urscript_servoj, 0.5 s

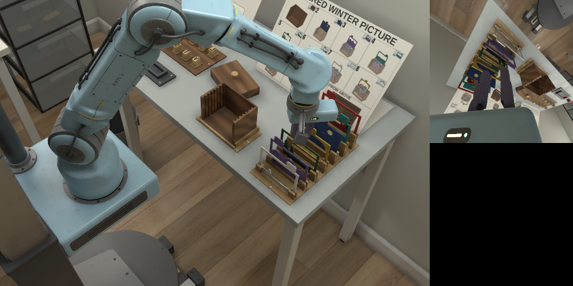R joints 50 28 12 99 -24 64 -105, 437 -337 232, 0 0 -100, -79 61 0, 20. Torso joints 510. Camera -168 -731 1040, 42 48 -77, 74 -67 -1
servoj([0.8798, 0.4857, 0.2111, 1.7209, -0.4255, 1.1143, -1.8322])
rq_move(185)
set_torso([0.510])

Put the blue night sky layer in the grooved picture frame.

servoj([0.7505, 0.6952, 0.2788, 1.4839, -0.5404, 1.1645, -2.0022])
